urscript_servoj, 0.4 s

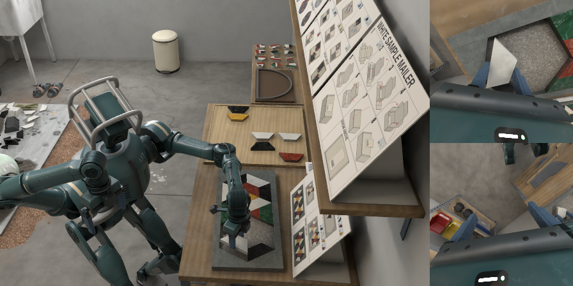R joints -6 137 44 96 -36 108 -142, 320 -266 1160, 0 0 -100, 0 100 0, 110. L joints 94 13 -81 62 89 -101 54, 561 68 900, -1 1 -100, -8 100 1, 48. Torso joints 250. Base. Camera 1140 -765 2130, -49 62 -61, 79 61 -3
servoj([-0.1125, 2.3993, 0.7703, 1.6766, -0.6296, 1.8832, -2.4838]) # right
rq_move(0) # right
servoj([1.6487, 0.2187, -1.4149, 1.0757, 1.5586, -1.7704, 0.9471]) # left
rq_move(143) # left
set_torso([0.250])
set_base([0.000, 0.000, 0.0000])

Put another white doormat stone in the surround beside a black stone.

servoj([-0.1123, 2.4006, 0.7714, 1.6731, -0.6282, 1.8857, -2.4847]) # right
servoj([1.6416, 0.1743, -1.4162, 1.0142, 1.5447, -1.7519, 0.9231]) # left
rq_move(165) # left
set_base([0.000, 0.000, 0.0001])
